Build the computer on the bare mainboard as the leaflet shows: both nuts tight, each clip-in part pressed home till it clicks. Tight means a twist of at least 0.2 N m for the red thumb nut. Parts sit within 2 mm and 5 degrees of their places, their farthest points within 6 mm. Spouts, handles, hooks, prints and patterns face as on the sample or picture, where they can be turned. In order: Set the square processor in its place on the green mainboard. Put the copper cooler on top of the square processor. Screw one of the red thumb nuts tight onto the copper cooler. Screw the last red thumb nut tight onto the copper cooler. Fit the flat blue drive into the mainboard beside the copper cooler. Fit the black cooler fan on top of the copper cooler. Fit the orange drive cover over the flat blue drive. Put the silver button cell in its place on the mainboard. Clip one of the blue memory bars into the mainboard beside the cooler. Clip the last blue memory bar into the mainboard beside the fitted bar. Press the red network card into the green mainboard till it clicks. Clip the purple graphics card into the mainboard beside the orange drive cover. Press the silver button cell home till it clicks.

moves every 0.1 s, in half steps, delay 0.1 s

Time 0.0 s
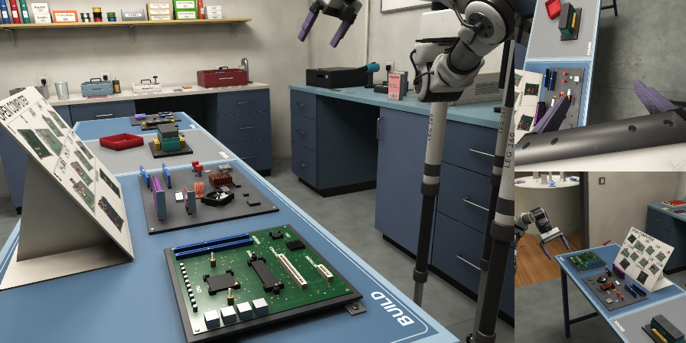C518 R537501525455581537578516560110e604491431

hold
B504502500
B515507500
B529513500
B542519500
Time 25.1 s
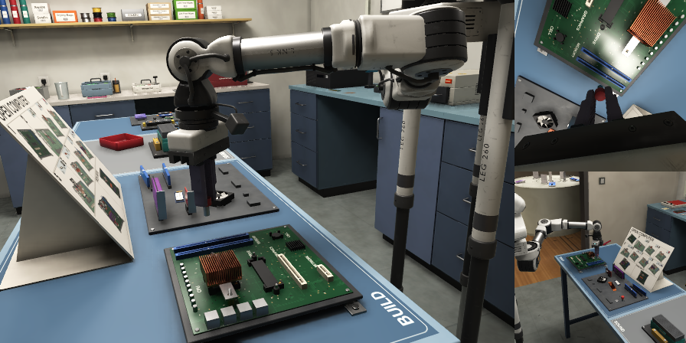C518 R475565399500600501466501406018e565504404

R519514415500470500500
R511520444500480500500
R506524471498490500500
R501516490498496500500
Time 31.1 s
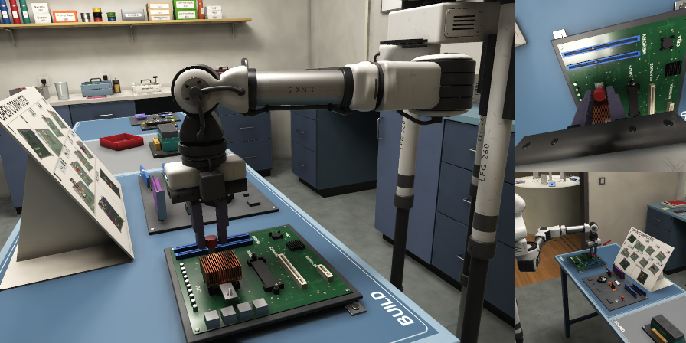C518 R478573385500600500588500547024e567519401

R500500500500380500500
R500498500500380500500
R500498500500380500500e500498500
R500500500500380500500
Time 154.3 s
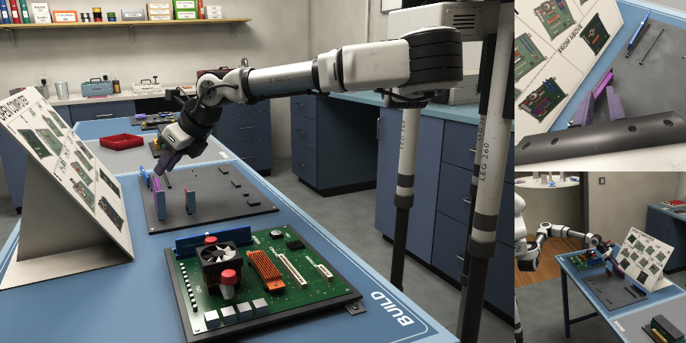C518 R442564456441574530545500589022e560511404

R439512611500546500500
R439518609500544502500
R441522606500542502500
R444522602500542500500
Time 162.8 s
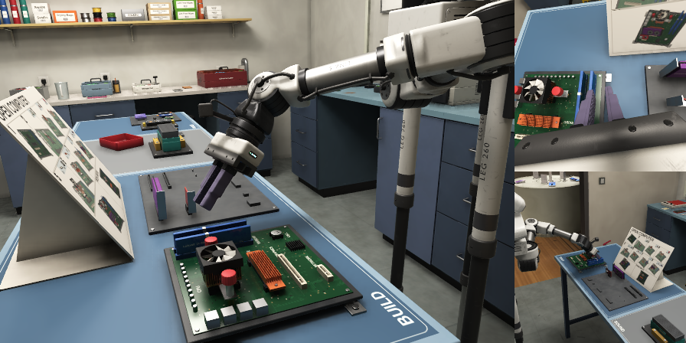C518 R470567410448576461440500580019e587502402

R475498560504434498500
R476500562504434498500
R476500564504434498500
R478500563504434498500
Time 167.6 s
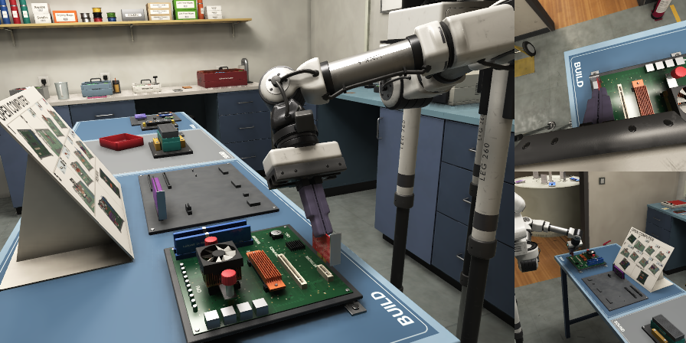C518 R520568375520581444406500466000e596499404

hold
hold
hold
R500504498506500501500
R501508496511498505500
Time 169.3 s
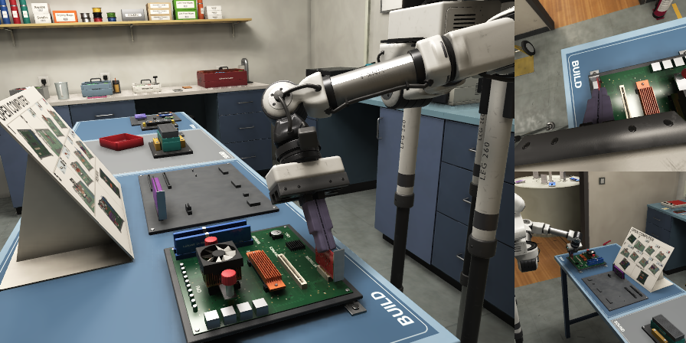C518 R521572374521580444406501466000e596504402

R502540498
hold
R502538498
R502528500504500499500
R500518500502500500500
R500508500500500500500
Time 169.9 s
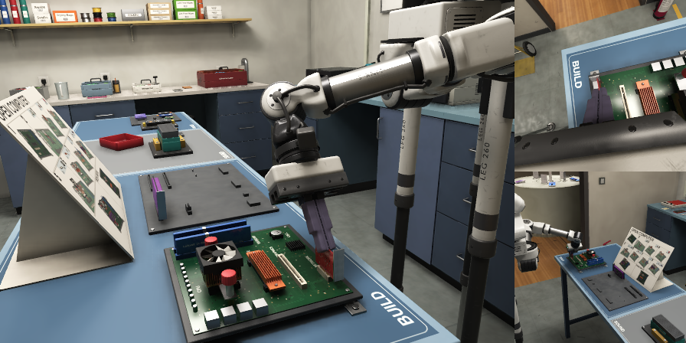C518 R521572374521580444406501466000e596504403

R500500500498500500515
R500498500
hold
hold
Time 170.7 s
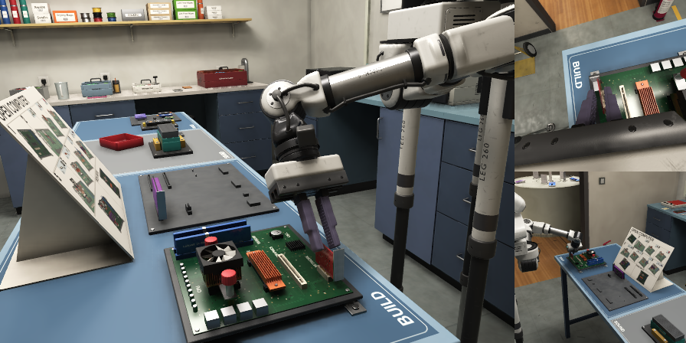C518 R521571375521580443406501466015e596502403

R478462519
R453472540
R427486564
R413496576498500498500
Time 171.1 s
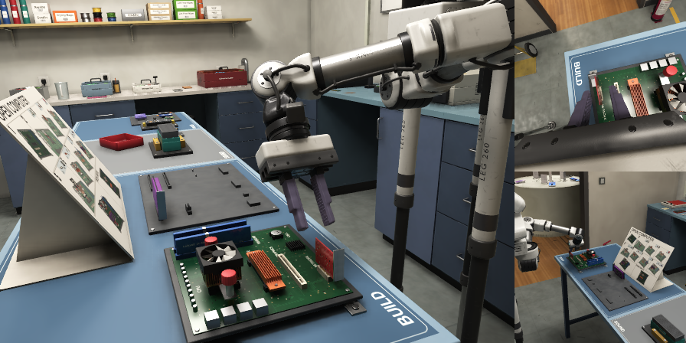C518 R515564379521580443406500466031e591499404

R407500580
R406500583498500500500
R406500583498500500500
R406500583498500500500
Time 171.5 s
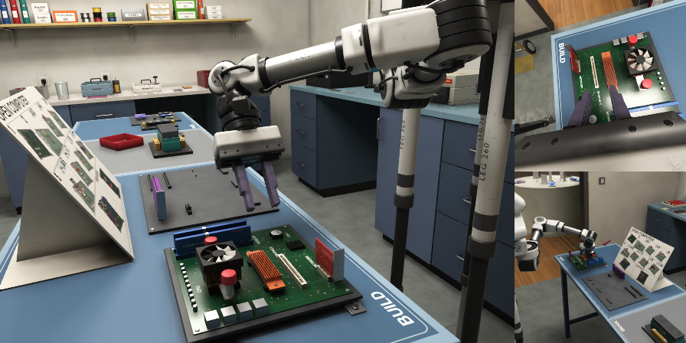C518 R496563396521579442406501466031e569500405

R406500583498500500500e389488544
R408498582498500498500e390486554
R406496583
R406500583498502500500
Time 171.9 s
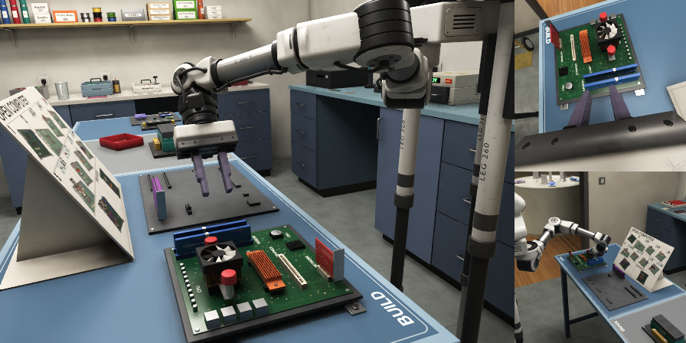C518 R476563415522577441406501466031e544499414

R408502582e403496577
R410500582498500500500e410496584
R413498578496500501500
R424506566
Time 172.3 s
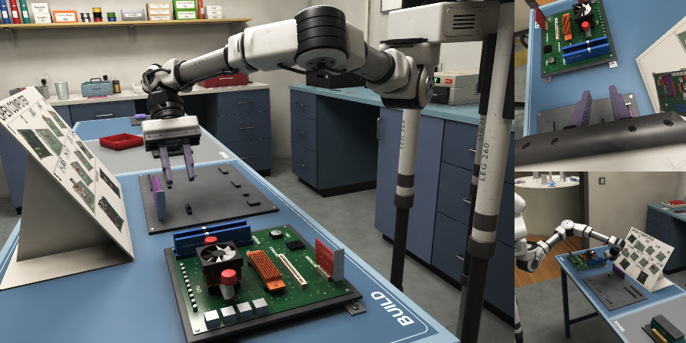C518 R454562435523576440406500466031e518501435

R438510552e447504571
R460514535
R476516521
R489514509
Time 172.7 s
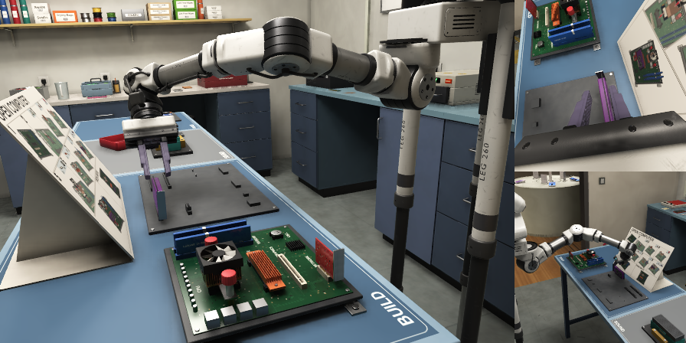C518 R443564445523576439406500466031e511503445

hold
R500500500
hold
hold
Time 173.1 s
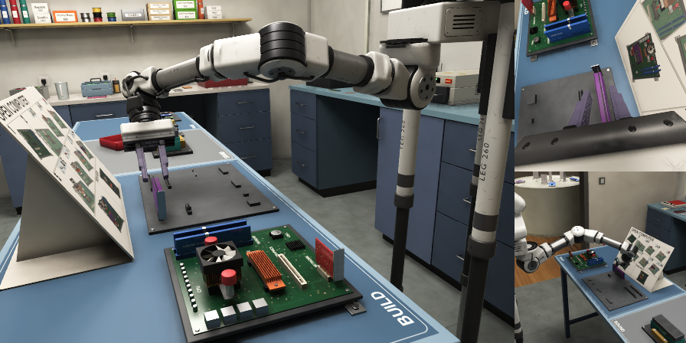C518 R441566446522576439406500466031e509504446

hold
R502516500
R504530499498500500500
R502538498
R500534500
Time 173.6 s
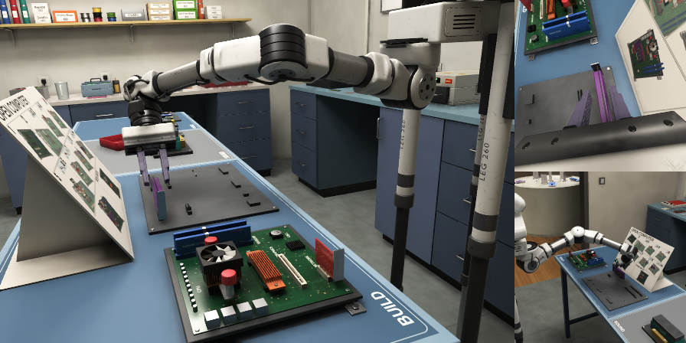C518 R442569446522576438406500466031e509506446

R500524500
R500512500500502500469
hold
R500502500
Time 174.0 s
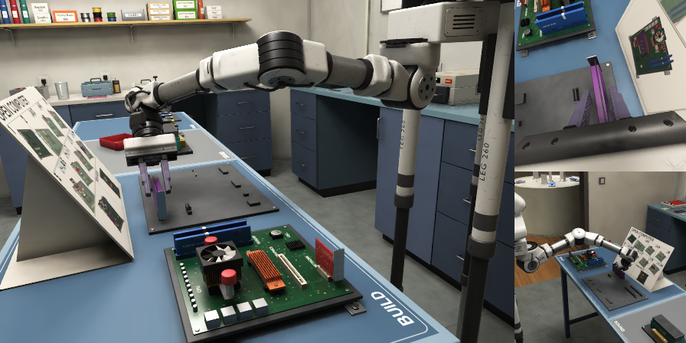C518 R442574446522575438406500466031e509508446

hold
hold
hold
R500498500
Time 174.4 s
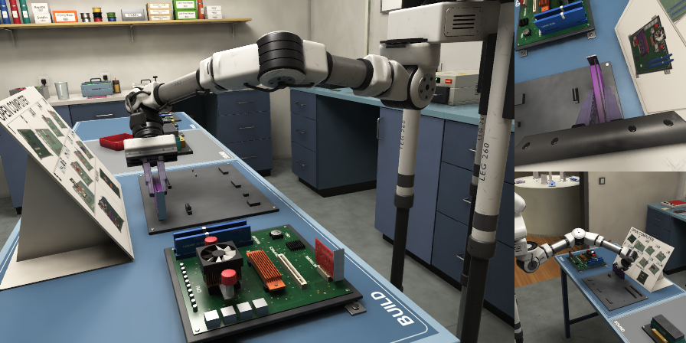C518 R441575446522575438406499467015e509508446

R502486500
R504472498
R515458488
R529454472
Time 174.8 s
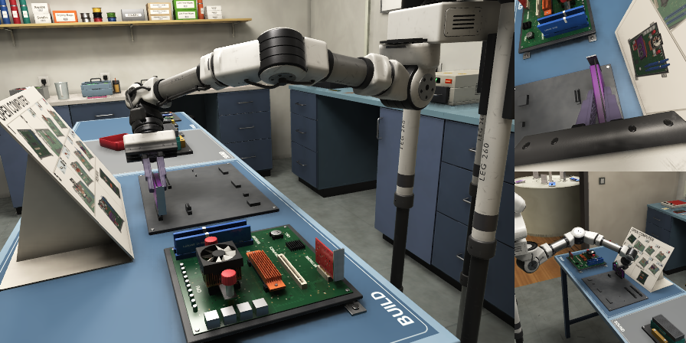C518 R442571445521575438406499467015e509507445

R553460445
R575470424
R588474412
R590476412
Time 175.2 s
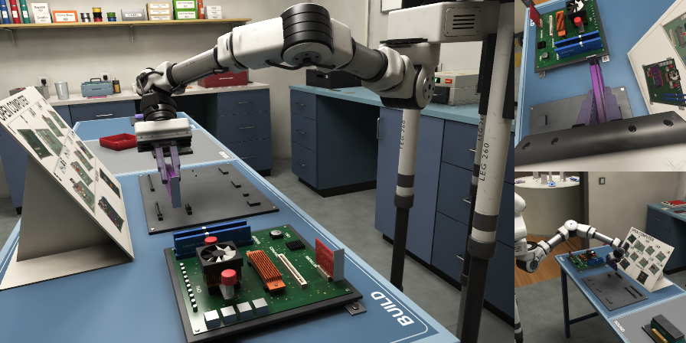C518 R455563432521575438406499467015e520498434

R591480410
R591486410
R593494409e599494441
R591498410e602506443
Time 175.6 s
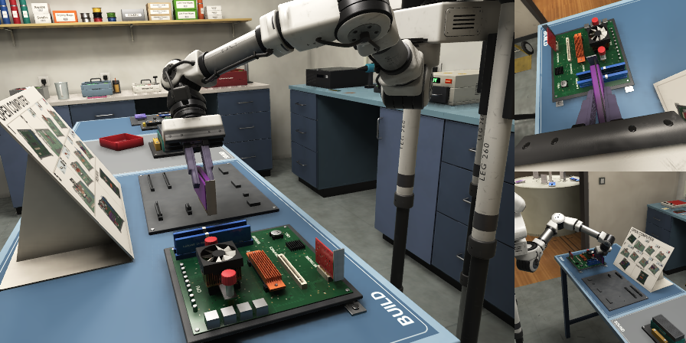C518 R475560412521575438406499467015e541489421

R591500408502498498500e605510450
R591498408e605518456
R591500410
R588506414
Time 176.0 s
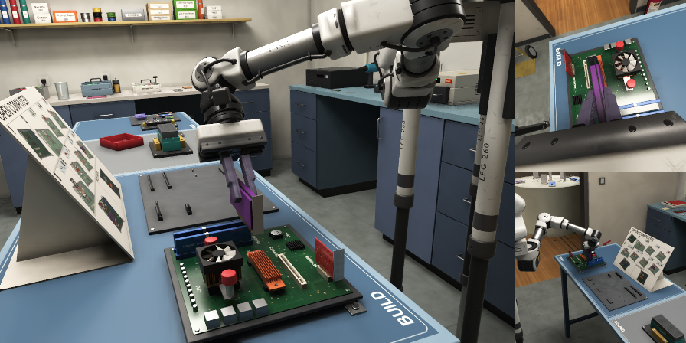C518 R494560392522576439406501466015e564492409

R574520428e579514484
R556536447e560542478
R532540468e534544482
R514534484
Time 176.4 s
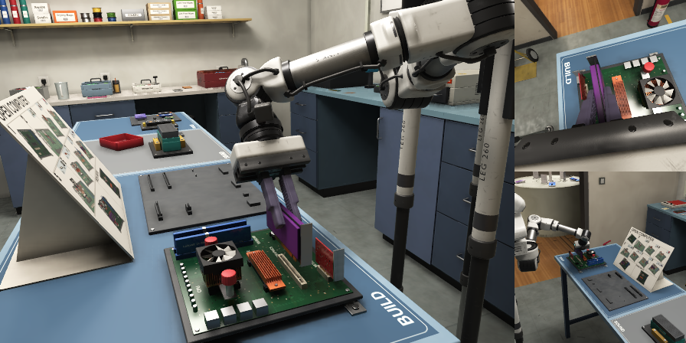C518 R509565378523576439406501466015e581496405

R505518495
R502506500
hold
hold
R498504500504500501500
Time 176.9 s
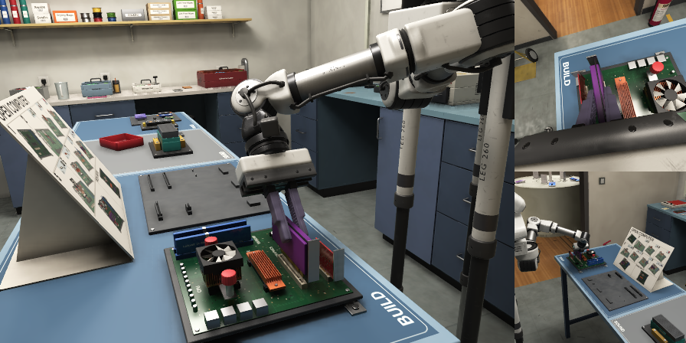C518 R510569377523576439406501466015e583500403

R498508498506500501500
R500510498504500501500
R500508498
R501504496
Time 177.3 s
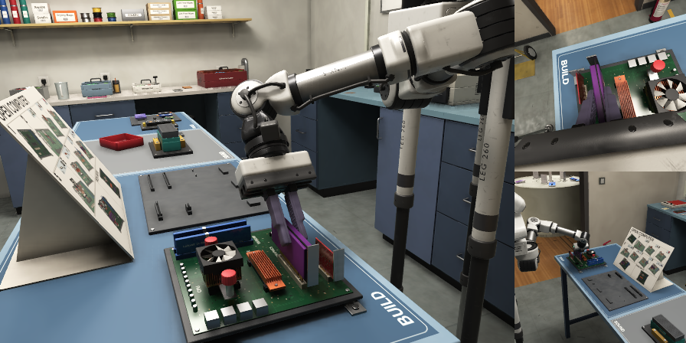C518 R510570377522578441406501466015e584501403

R501504494
R501508494500500500500
R501512496
R500520498498500498500
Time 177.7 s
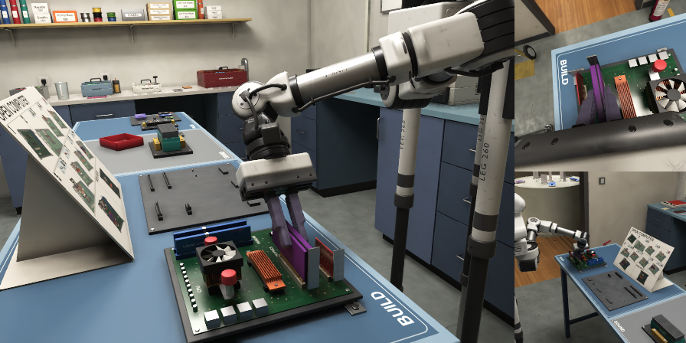C518 R510571376522578441406501467015e584501403

R500528498
R500536498502500498500
R502540498
R502542498
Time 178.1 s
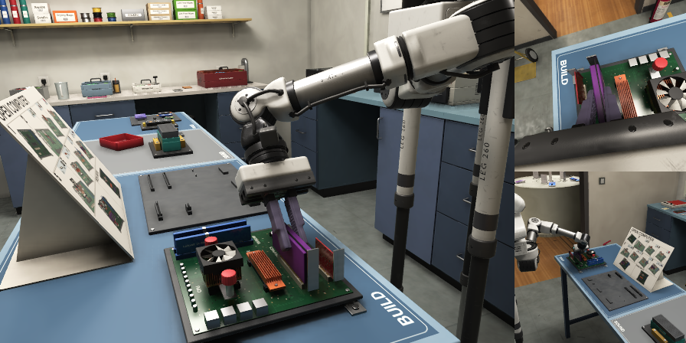C518 R509572377523575438406502467015e582502403

hold
hold
R502530498504500499500
R500520498
R500512500502500500500
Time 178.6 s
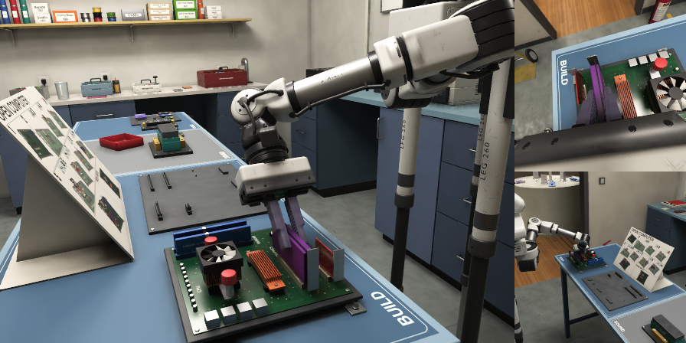C518 R510572377523575438406501467015e582502403

R500506500500500500511
R500504500
hold
hold
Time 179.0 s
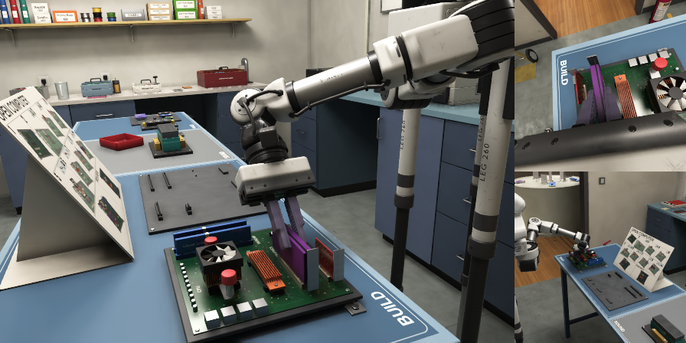C518 R510572377523575438406501467015e582501403

R500498500
R500486500
R500474500500500500534
R500466500
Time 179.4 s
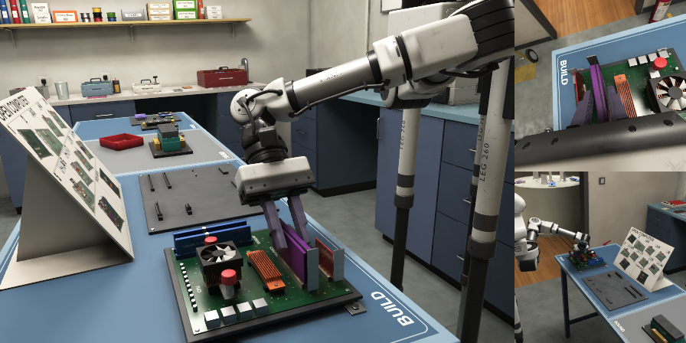C518 R509571377523575438406502467026e582501403

R500464502
R499460508500504500500
R497456521500512500500
R493462553502530502500
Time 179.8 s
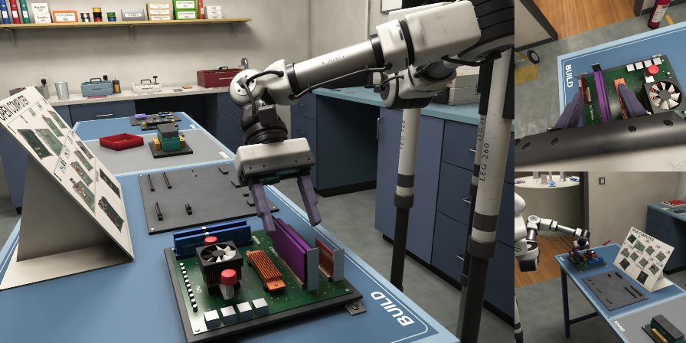C518 R509563377522575438405501468060e584497404

R489470584504548501500e546504500
R485474603504558501500e548516496
R485476605504558501500
R486480597504554499500e531502502
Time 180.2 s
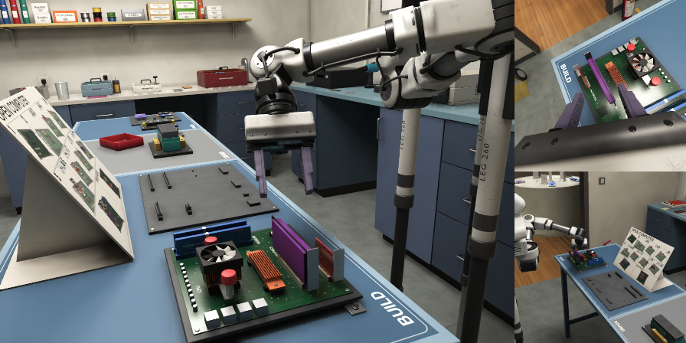C518 R507556394501577436400501499060e592495405

R488486582504546499500e521532491
R491490560504532499500e513536488
R493494539502522500500
R497496521
